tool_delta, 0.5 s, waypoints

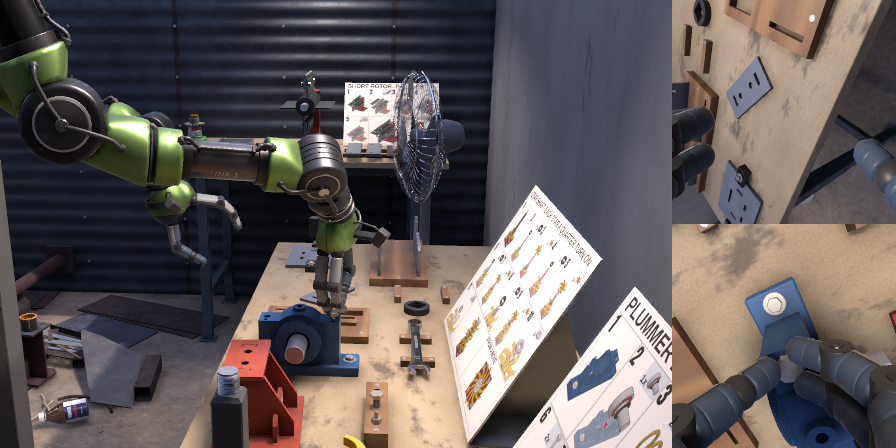R 3 431 1109, 0 100 -2, -39 -2 -92, 5, tips 0 -10 145, 12 10 147, -12 13 147. L -226 412 1376, 71 70 9, -69 71 -15, 80, tips 0 50 145, 12 -48 146, -12 -48 146. Base. Camera 1350, 0 27 96, 100 0 0

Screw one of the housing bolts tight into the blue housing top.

R497502501502499558508t500500499i500499500m500516505 L500499501500500500501t500500500i500500500m500500500 B500500500
